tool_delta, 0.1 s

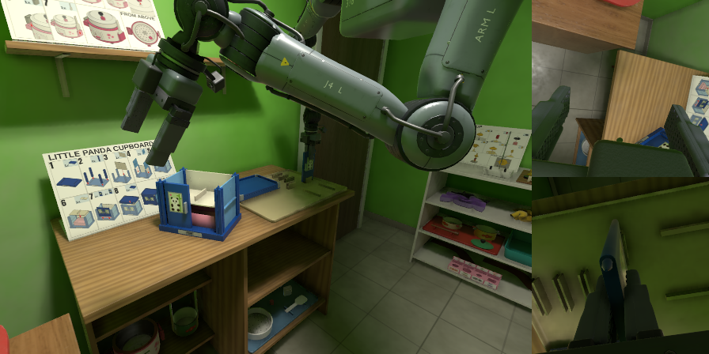R 228 357 1349, 0 100 1, 68 1 -73, 14. L -193 90 429, -51 86 0, -63 -37 68, 94. Base. Camera 500, 1 33 94, 100 -2 0

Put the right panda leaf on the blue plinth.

R497502473500500500486 L500500500 B500500500
